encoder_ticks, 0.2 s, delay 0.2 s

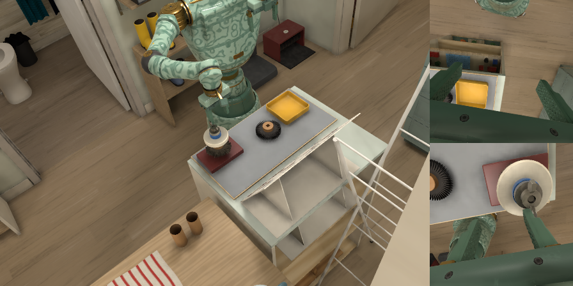R joints 97 47 -78 75 132 -127 -115, 558 -346 1094, 2 0 -100, 13 -99 0, 62. L joints 132 23 -93 119 -87 102 -118, 309 49 1188, 0 0 -100, 0 100 0, 110. Torso joints 354. Base. Camera 1481 -746 2113, -61 24 -76, 52 84 -15
3149,2585,1163,2903,3544,608,737,62,3551,2312,990,3401,1056,3207,701,110,354,0,0,2048

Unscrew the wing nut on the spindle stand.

3145,2530,1188,2750,3515,586,626,62,3551,2313,989,3402,1056,3207,700,110,354,0,0,2048
